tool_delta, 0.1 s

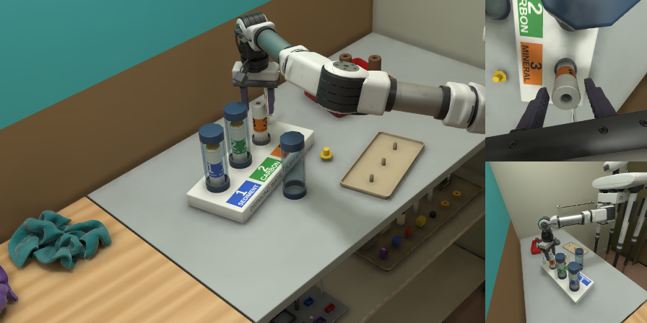R -37 956 1539, 0 100 1, -98 -1 21, 54. Base. Camera 1949, -5 59 81, 100 8 0

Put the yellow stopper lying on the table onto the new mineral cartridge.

R500500496 B500500500
